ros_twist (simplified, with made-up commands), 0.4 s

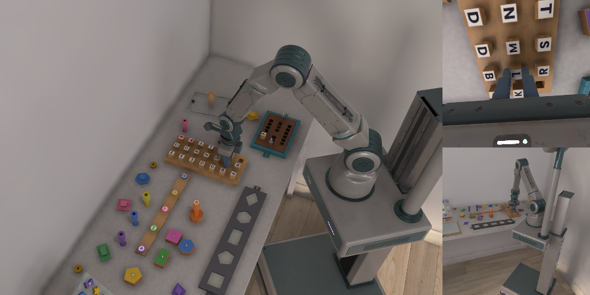R 413 -246 46, 0 0 -100, -59 -81 0, 18. Base. Camera 771 822 1413, -19 -63 -75, -97 24 5

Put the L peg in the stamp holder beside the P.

twist: {linear: {x: -0.011, y: -0.008, z: 0.100}, angular: {x: 0.01, y: 0.01, z: 0.41}}
gripper: {position: 0.000}
cmd_vel: {linear: {x: 0.000, y: 0.000}, angular: {z: 0.000}}
